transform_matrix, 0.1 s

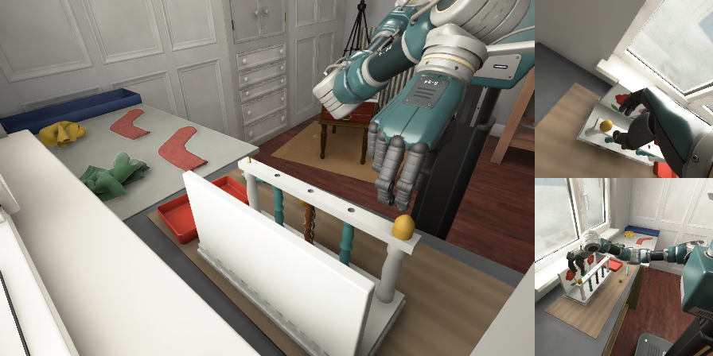R 620 56 261, -1 0 -100, 99 -11 -1, 37, tips 14 21 124, 23 73 125, 6 73 125, -10 40 66, -21 39 59. Base. Camera 952 134 484, -59 -59 -55, -68 73 -5
matrix: 0.109 0.994 -0.006 0.620 0.994 -0.109 0.004 0.056 0.003 -0.007 -1.000 0.261; gripper: 0.037; thumb: 0.014 0.021 0.124; index: 0.023 0.073 0.125; middle: 0.006 0.073 0.125; ring: -0.010 0.040 0.066; little: -0.021 0.039 0.059
base: 0.000 0.000 0.000

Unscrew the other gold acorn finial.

matrix: 0.101 0.995 -0.007 0.619 0.995 -0.100 0.004 0.057 0.004 -0.008 -1.000 0.251; thumb: 0.015 0.021 0.124; little: -0.021 0.040 0.059
